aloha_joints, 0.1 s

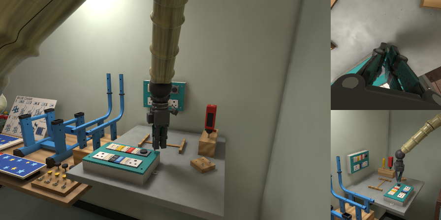R joints 147 24 15 116 -44 -43 77, 658 -240 86, 0 0 -100, -66 -75 0, 8. Torso joints 583. Base. Camera 103 -576 394, 84 48 -25, 50 -87 3
[2.559, 0.414, 0.270, 2.032, -0.766, -0.744, 1.350, 0.07, 0.583, 0.000, 0.000, 0.000]

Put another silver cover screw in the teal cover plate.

[2.555, 0.413, 0.267, 2.032, -0.769, -0.738, 1.350, 0.05, 0.583, 0.000, 0.000, 0.000]
